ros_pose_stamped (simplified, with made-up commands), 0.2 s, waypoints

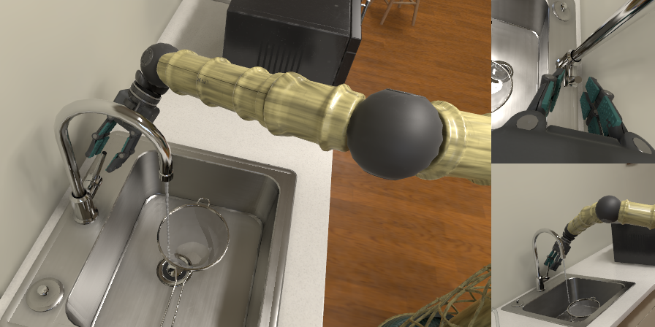R 787 -830 1037, 63 6 -78, 46 -84 30, 40. Camera 941 -231 1719, -45 -48 -75, -82 56 13
pose: {position: {x: 0.7875, y: -0.8303, z: 1.0366}, orientation: {x: 0.900, y: 0.278, z: 0.328, w: 0.068}}
gripper: {position: 0.0404}

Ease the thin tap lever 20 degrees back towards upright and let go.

pose: {position: {x: 0.7821, y: -0.8311, z: 1.0444}, orientation: {x: 0.899, y: 0.276, z: 0.333, w: 0.075}}
